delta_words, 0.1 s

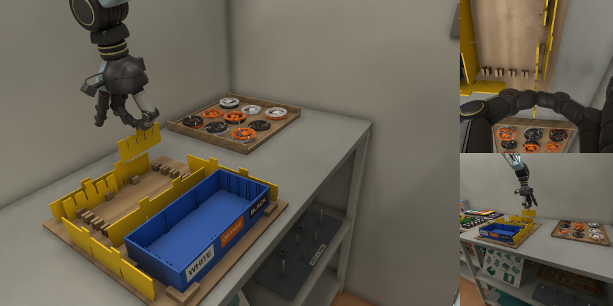R -242 323 733, 6 99 10, -82 -1 57, 0, tips 0 -12 158, 30 113 167, 0 7 160, -30 113 167. Base. Camera 1339, -3 49 87, 100 5 0

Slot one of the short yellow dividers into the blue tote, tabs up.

R right 17 up 14 near 18 ccw 8 open 1t500509494i500504497m500487492r500504497
